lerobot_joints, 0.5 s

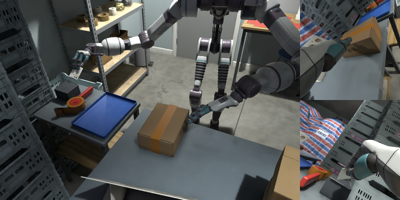R joints 13 41 52 69 129 -53 -90, 514 -885 145, 85 1 -52, 52 1 85, 0, tips 21 52 153, 30 65 155, 6 67 154. L joints 82 40 -67 93 73 -43 -20, 802 52 99, 20 -12 -97, -45 87 -20, 35, tips 73 -128 92, 37 -178 119, 7 -189 126. Torso joints 451. Base. Camera 1673 34 913, -74 -26 -62, -29 96 -5
{"right_j1.pos": 13.2, "right_j2.pos": 40.7, "right_j3.pos": 52.1, "right_j4.pos": 68.5, "right_j5.pos": 128.7, "right_j6.pos": -53.5, "right_j7.pos": -89.8, "right_grip.pos": 0, "right_thumb_x.pos": 20.9, "right_thumb_y.pos": 51.6, "right_thumb_z.pos": 153.2, "right_index_x.pos": 29.9, "right_index_y.pos": 65.2, "right_index_z.pos": 155.0, "right_middle_x.pos": 6.0, "right_middle_y.pos": 66.9, "right_middle_z.pos": 153.8, "left_j1.pos": 82.4, "left_j2.pos": 39.7, "left_j3.pos": -66.7, "left_j4.pos": 92.6, "left_j5.pos": 73.5, "left_j6.pos": -42.8, "left_j7.pos": -20.5, "left_grip.pos": 29, "left_thumb_x.pos": 73.1, "left_thumb_y.pos": -128.0, "left_thumb_z.pos": 91.5, "left_index_x.pos": 37.5, "left_index_y.pos": -177.7, "left_index_z.pos": 119.2, "left_middle_x.pos": 6.6, "left_middle_y.pos": -189.2, "left_middle_z.pos": 126.0, "t1.pos": 450.6, "forward.pos": 0.0, "left.pos": 0.0, "turn_left.pos": 0.0}

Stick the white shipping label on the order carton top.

{"right_j1.pos": 8.5, "right_j2.pos": 38.6, "right_j3.pos": 50.5, "right_j4.pos": 84.2, "right_j5.pos": 125.0, "right_j6.pos": -43.1, "right_j7.pos": -80.4, "right_grip.pos": 0, "right_thumb_x.pos": 23.9, "right_thumb_y.pos": 62.1, "right_thumb_z.pos": 150.2, "right_index_x.pos": 28.9, "right_index_y.pos": 57.7, "right_index_z.pos": 152.0, "right_middle_x.pos": 6.5, "right_middle_y.pos": 65.7, "right_middle_z.pos": 153.4, "left_j1.pos": 82.5, "left_j2.pos": 39.7, "left_j3.pos": -66.7, "left_j4.pos": 92.5, "left_j5.pos": 73.5, "left_j6.pos": -42.8, "left_j7.pos": -20.5, "left_grip.pos": 29, "left_thumb_x.pos": 72.5, "left_thumb_y.pos": -128.2, "left_thumb_z.pos": 91.6, "left_index_x.pos": 37.4, "left_index_y.pos": -177.6, "left_index_z.pos": 119.3, "left_middle_x.pos": 6.5, "left_middle_y.pos": -189.4, "left_middle_z.pos": 125.8, "t1.pos": 450.3, "forward.pos": -0.1, "left.pos": -0.1, "turn_left.pos": 0.0}
